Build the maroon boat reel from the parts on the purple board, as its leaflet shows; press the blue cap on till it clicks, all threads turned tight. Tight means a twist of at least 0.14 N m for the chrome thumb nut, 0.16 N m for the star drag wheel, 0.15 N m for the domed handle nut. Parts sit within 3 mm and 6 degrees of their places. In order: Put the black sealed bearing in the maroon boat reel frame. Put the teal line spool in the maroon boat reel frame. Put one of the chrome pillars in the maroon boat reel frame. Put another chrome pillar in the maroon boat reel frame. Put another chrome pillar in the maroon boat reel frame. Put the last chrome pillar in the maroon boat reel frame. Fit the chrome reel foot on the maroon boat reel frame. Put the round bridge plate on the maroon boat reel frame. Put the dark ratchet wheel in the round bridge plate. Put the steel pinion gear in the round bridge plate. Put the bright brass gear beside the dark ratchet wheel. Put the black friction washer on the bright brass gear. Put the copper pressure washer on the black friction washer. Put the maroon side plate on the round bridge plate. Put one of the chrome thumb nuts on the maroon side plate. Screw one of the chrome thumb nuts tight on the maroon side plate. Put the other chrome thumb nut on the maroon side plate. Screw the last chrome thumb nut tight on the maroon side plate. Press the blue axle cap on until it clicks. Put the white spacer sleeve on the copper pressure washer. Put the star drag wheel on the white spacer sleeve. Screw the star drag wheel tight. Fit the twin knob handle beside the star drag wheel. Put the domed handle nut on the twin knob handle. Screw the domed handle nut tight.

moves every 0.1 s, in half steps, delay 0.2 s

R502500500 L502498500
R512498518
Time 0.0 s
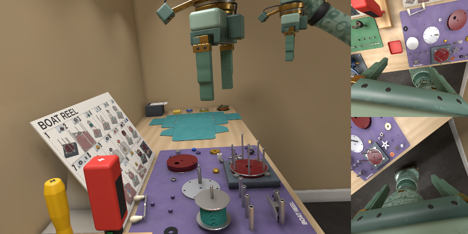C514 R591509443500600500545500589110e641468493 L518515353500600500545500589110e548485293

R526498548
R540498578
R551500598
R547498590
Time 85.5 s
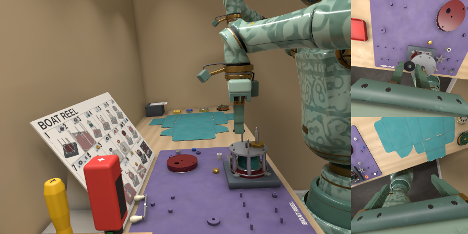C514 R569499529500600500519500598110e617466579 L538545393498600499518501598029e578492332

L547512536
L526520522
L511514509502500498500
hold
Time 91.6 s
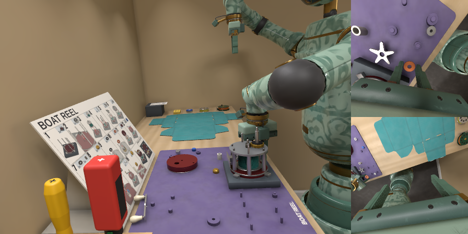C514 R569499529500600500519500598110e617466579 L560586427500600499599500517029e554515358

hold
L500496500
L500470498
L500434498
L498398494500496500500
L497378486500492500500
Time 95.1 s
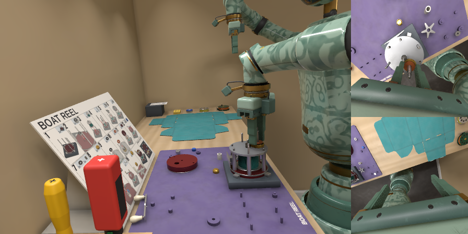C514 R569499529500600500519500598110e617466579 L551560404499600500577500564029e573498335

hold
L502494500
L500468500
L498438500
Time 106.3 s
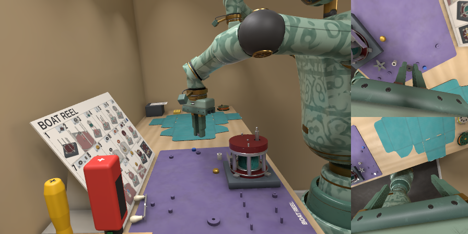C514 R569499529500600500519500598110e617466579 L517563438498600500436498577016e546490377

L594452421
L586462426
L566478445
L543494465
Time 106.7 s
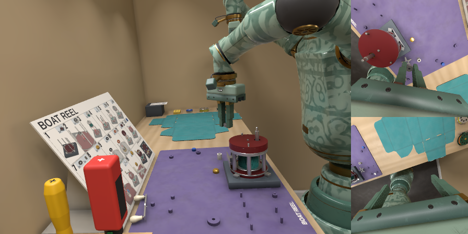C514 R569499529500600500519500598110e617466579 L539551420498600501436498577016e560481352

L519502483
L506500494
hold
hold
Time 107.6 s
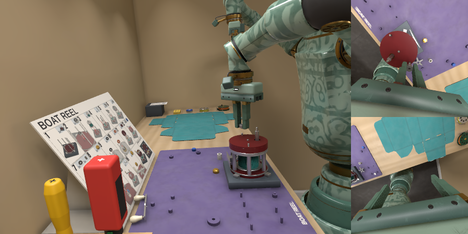C514 R569499529500600500519500598110e617466579 L544553415500600500436500577016e563482347

L500512500
L502506500
hold
hold
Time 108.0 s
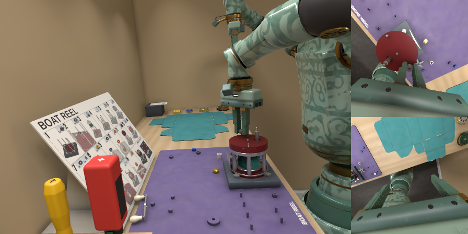C514 R569499529500600500519500598110e617466579 L544557415500600500436500577016e562484347

L500500500500546500500
L500500500500594500500
L500500502500614500500
L500500502500614500500
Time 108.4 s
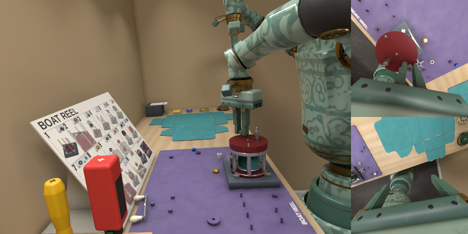C514 R569499529500600500519500598110e617466579 L544557415500600500455500589015e562486347

L502500500500614502500
L502500500500614502500
L502500500498614500500
L502500500498616500500
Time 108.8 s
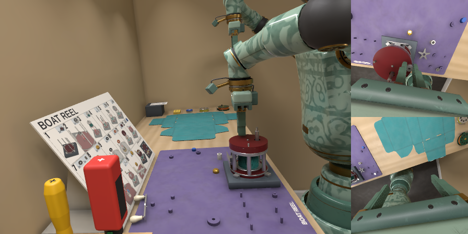C514 R569499529500600500519500598110e617466579 L544557415499600500536500593015e562491346

L502500500498616500500
L502500500500614500500
L502500498500614502500
L502500498500614502500
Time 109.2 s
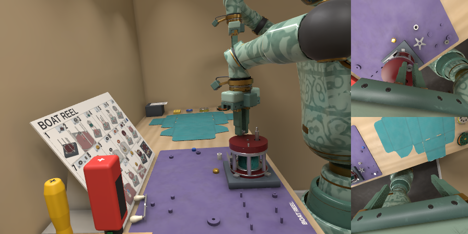C514 R569499529500600500519500598110e617466579 L544557415500600500590500544015e562494346

L502500498500614500500
L500500498500614500500
L500500498500616502500
L500500498500614502500e500512500
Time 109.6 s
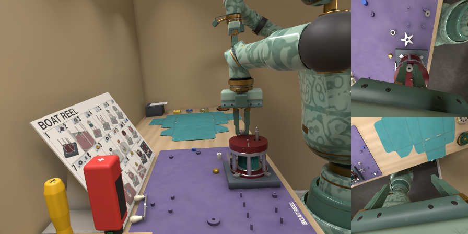C514 R569499529500600500519500598110e617466579 L544557415500600501593501463015e562499345

L500500498498614502500
L500500498500614502500
L498500498500616502500
L498500498500616502500
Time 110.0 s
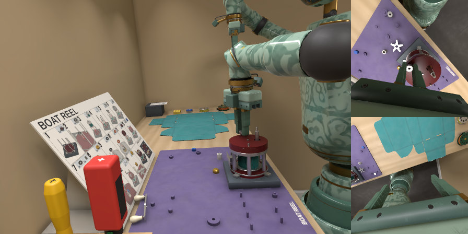C514 R569499529500600500519500598110e617466579 L545557415500600500534500406015e562502345

L498500500500614502500
L498500500500614502500
L498500500500614502500
L498500500500614502500
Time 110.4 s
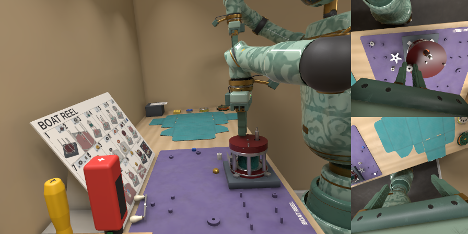C514 R569499529500600500519500598110e617466579 L545557415500600500443500418015e562508345

L498500502500614502500
L498500502500608500500
L498500502500568500500
hold
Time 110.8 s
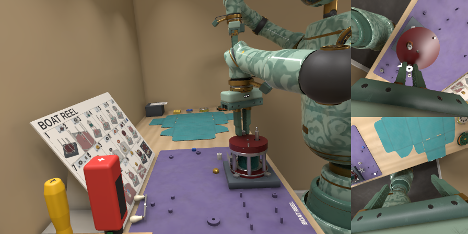C514 R569499529500600500519500598110e617466579 L544557414500600500401500487015e562512346

L500500502500504502500
hold
hold
L500500502500498500514
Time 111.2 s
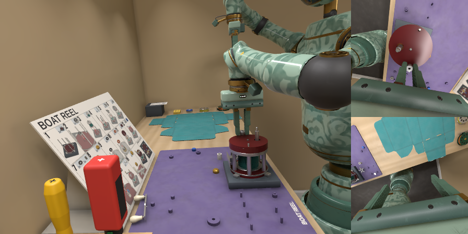C514 R569499529500600500519500598110e617466579 L544557414500600500400500508015e562513346

hold
hold
hold
L502498500502492500500
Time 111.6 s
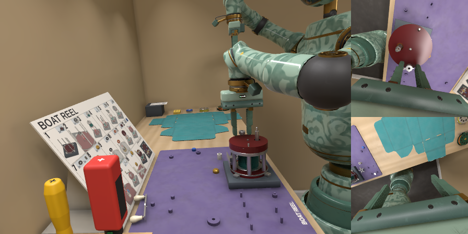C514 R569499529500600500519500598110e617466579 L544557415500600499400500507029e562513346

L502498500502454500500
L502500500500410500500
L502500500500388500500
L502498500500384500500
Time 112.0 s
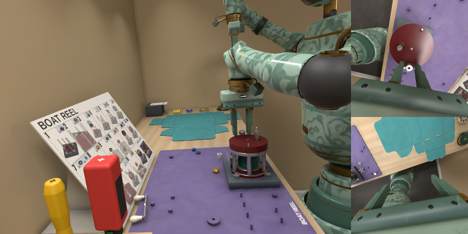C514 R569499529500600500519500598110e617466579 L544557415500600500401500485029e562511346

L500498500500384500500
L500498500502384500500
L502498500502384500500
L502500500500384500500
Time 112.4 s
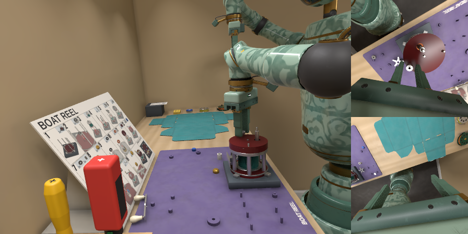C514 R569499529500600500519500598110e617466579 L544557415499600500446500416029e562506345

L500500500500384498500
L500498502500386498500
L500498500500386500500
L502498500500384500500
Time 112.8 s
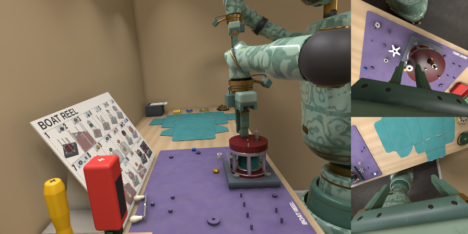C514 R569499529500600500519500598110e617466579 L544557415500600500518500402029e562503345

L502498500500384500500
L500498500500384500500
L500500500500384500500
L500500500500384500500
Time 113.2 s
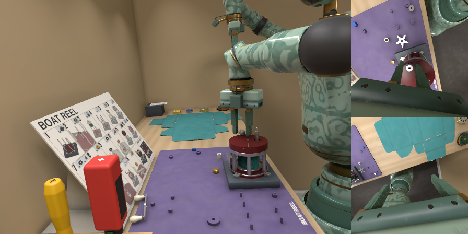C514 R569499529500600500519500598110e617466579 L544557415499600500586501449029e562499345

L500498500500384500500
L500498500502384500500
L500498498502384500500
L502500498500386500500
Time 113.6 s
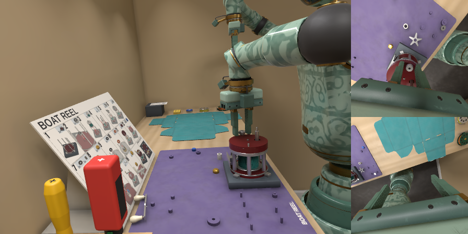C514 R569499529500600500519500598110e617466579 L544557415499600500591501541029e562494346

L502500500500386498500
L502498500502384498500
L500498498502384500500
L502498498500384500500
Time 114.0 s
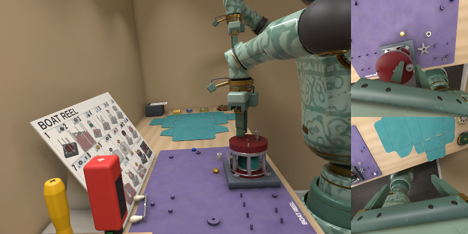C514 R569499529500600500519500598110e617466579 L544557415499600500540500592029e562491346

L502498500500384500500e499470508
L500498500500392500500
L500500500500432500500
hold
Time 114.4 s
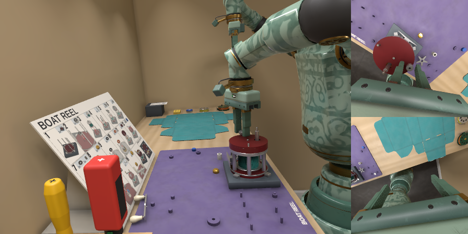C514 R569499529500600500519500598110e617466579 L544557415499600500457500590029e562486347

hold
hold
L502498500500500500479
hold
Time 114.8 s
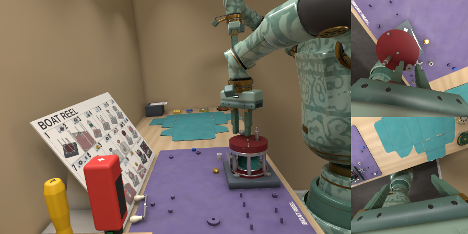C514 R569499529500600500519500598110e617466579 L544557415500600500432500573029e562484348

hold
hold
L500500500500526500500
L500498500500570500500
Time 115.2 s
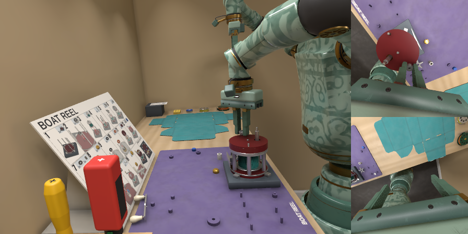C514 R569499529500600500519500598110e617466579 L544557415500600500432500573015e562484348

L502498500500604500500
L502498500500614500500
L502498500500616500500
L502498500500616500500
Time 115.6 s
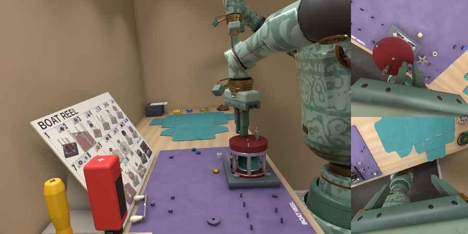C514 R569499529500600500519500598110e617466579 L544557415500600500490500600015e562488347

L502498500500616500500
L502498500500616500500
L502498500500616500500
L502498500500616502500
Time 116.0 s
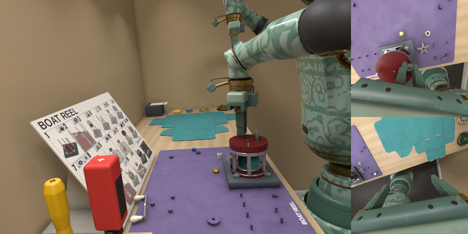C514 R569499529500600500519500598110e617466579 L544557415500600500560500580015e562491346

L500498500500614502500
L500498500500614500500
L500498500500616500500
L500498500500616502500
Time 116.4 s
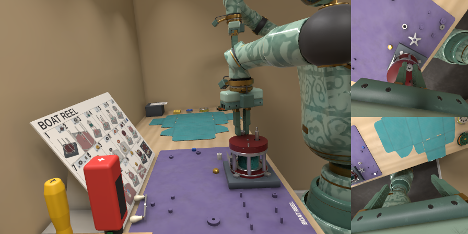C514 R569499529500600500519500598110e617466579 L544557415500600500600500508015e562496345

L500498500500616502500
L500498500500616502500
L500498500500616502500
L500498500500616502500
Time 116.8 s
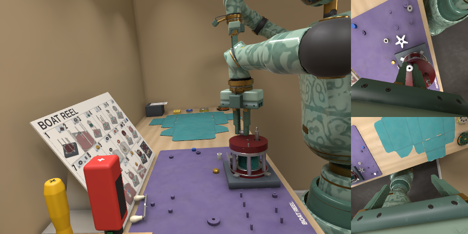C514 R569499529500600500519500598110e617466579 L544557415500600500571500430015e562500345

L500498500500616502500e500512500
L500498500500616502500
L500498502500616502500
L500498502500616502500
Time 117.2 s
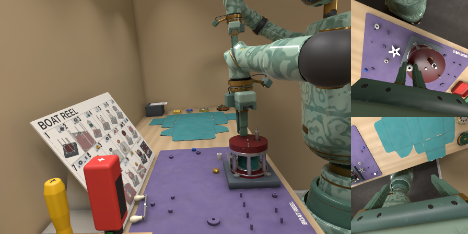C514 R569499529500600500519500598110e617466579 L544557415500600500494500400015e562504345

L500498502500614502500
L500498502500614500500
L500498502500616500500
L500498502502616500500
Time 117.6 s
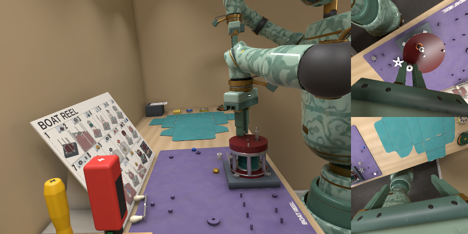C514 R569499529500600500519500598110e617466579 L544557415500600500415499447015e562509346

L500498502502590500500
L500498502502546500500
hold
hold
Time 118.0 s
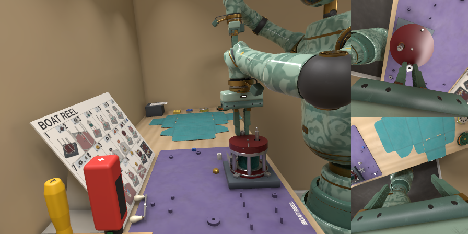C514 R569499529500600500519500598110e617466579 L544557415500600500400500507015e562513346

hold
L500498502500498502514
hold
hold
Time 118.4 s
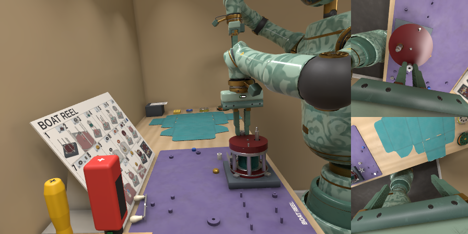C514 R569499529500600500519500598110e617466579 L544557415500600500400500508020e562513346

hold
L502500500500474498500
L502500500500430498500
L502498500500396500500
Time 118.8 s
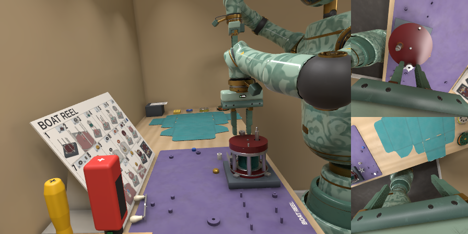C514 R569499529500600500519500598110e617466579 L544557415500600500400500500029e562513346

L502498500500386500500
L500498500502384500500
L500500498502384500500
L502500498500384500500
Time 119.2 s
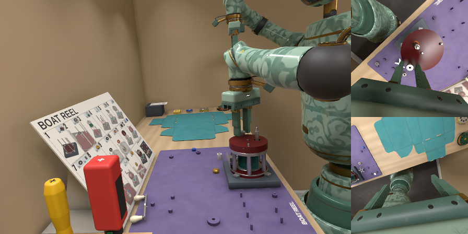C514 R569499529500600500519500598110e617466579 L544557415500600500423500437029e562509346

L502498500500384500500
L500498500500384500500
L500498500500384498500
L500500500500384498500
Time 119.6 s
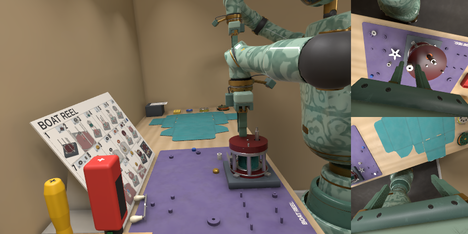C514 R569499529500600500519500598110e617466579 L544557415499600500497500400029e562505345

L502500500500384500500
L502498500500384500500
L502498500500386500500
L500498500500384500500
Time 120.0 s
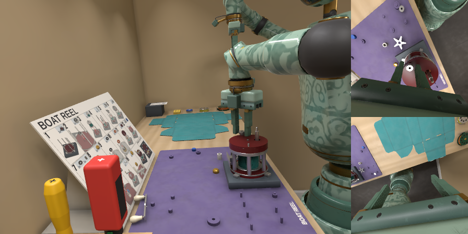C514 R569499529500600500519500598110e617466579 L544557415499600500580501440029e562499345

L500500498500384500500
L500500498502384500500
L502498500502384500500
L502498500500384498500
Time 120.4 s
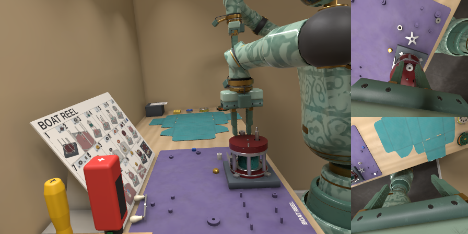C514 R569499529500600500519500598110e617466579 L544557415499600500599501510029e562496345

L500498500500386498500
L500500500500386500500
L502500500500384500500
L502498500502384500500
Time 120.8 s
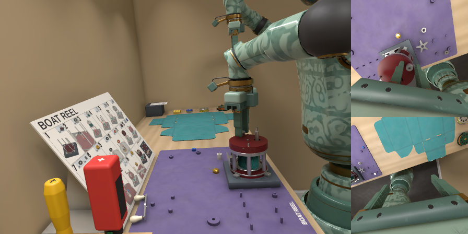C514 R569499529500600500519500598110e617466579 L544557415500600500558500582029e562492346

L500498500502384500500
L500498498500384500500
L502500498500384500500e500472506
L502500500500410500500
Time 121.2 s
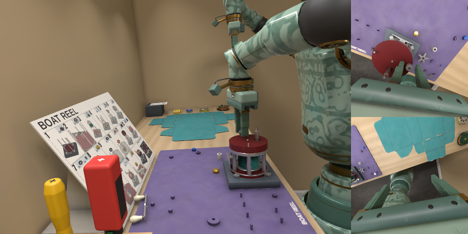C514 R569499529500600500519500598110e617466579 L544557415499600500476500597029e562488346

L502498500500456500500
L500498500
hold
hold
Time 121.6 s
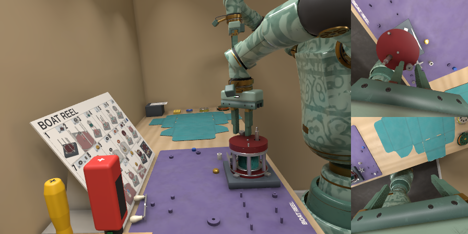C514 R569499529500600500519500598110e617466579 L544557415499600500431500573029e562484348

L502500500500500500479
hold
hold
hold
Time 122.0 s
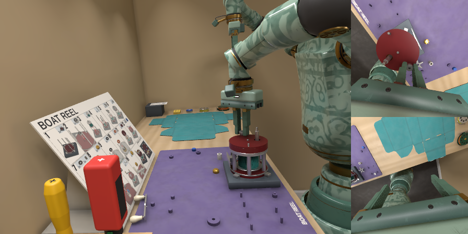C514 R569499529500600500519500598110e617466579 L544557415499600500431500573015e562484348

L500500500500526500500
L500500500500572500500
L500500500500604500500
L500500500500614500500
L500500500500616500500
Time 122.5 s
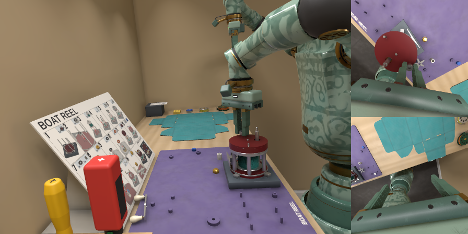C514 R569499529500600500519500598110e617466579 L544557415499600500459500591015e562487347

L502500500500616500500
L502500500500616500500
L500498500500616500500
L500498500500616500500
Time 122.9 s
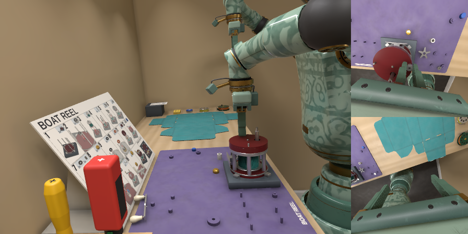C514 R569499529500600500519500598110e617466579 L544557415500600500532500595015e562490346

L500498500500616502500
L500498500500616502500
L500498500500616502500
L500498500500614500500
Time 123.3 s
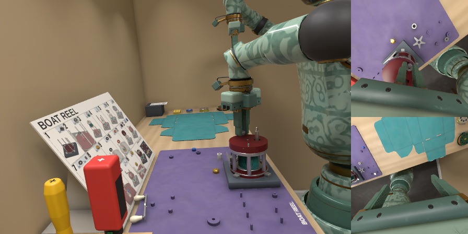C514 R569499529500600500519500598110e617466579 L544557415500600500596500528015e562496345

L500498500500614500500
L500498500500616502500
L500500500500616502500
L500500500500616502500
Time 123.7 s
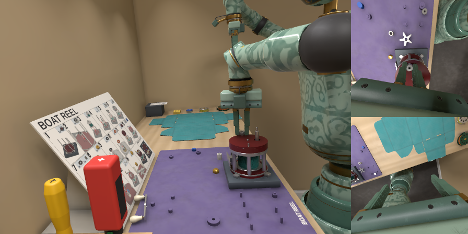C514 R569499529500600500519500598110e617466579 L544557415500600500585500447015e562500345

L500498500500616502500e500512500
L500498502500616502500
L500498502500616502500
L500498502502616502500
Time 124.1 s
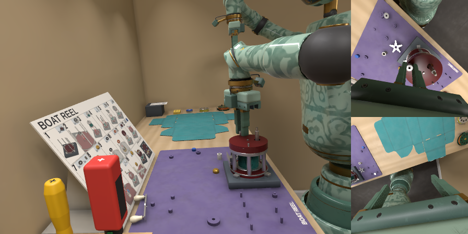C514 R569499529500600500519500598110e617466579 L544557415500600500526500403015e562503345

L500498502502616500500
L500498502500616500500
L500498502500616502500
L500498502502616502500
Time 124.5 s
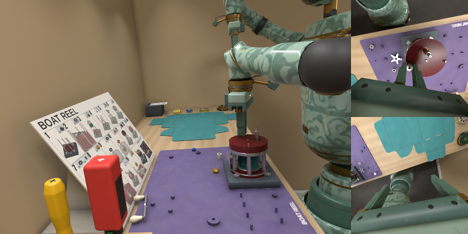C514 R569499529500600500519500598110e617466579 L544557415500600500444500417015e562507345

L500498502502616502500
L500498502500590500500
L500498502500546500500
hold
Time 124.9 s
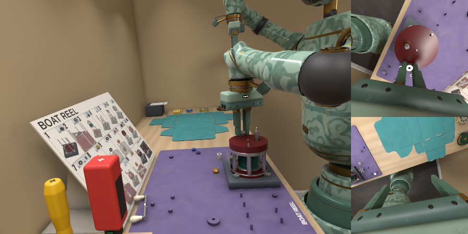C514 R569499529500600500519500598110e617466579 L544557415500600500401500487015e562512346

hold
hold
L500498502500500500514
hold
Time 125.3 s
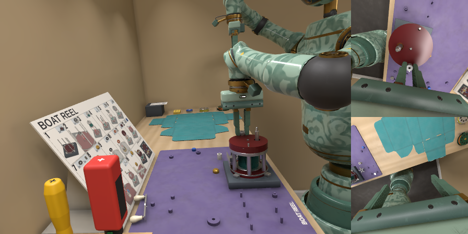C514 R569499529500600500519500598110e617466579 L544557415500600500400500508015e562513346

hold
hold
L502500500502472500500
L502500500502428500500
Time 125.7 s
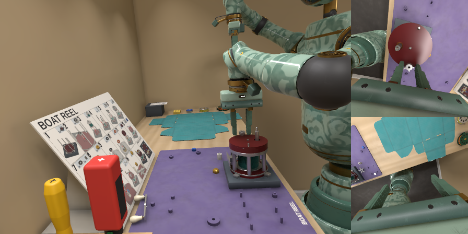C514 R569499529500600500519500598110e617466579 L544557415500600500400500508029e562513346

L502500500500396500500
L502498500500386500500
L502498498500384500500
L500500498500384498500
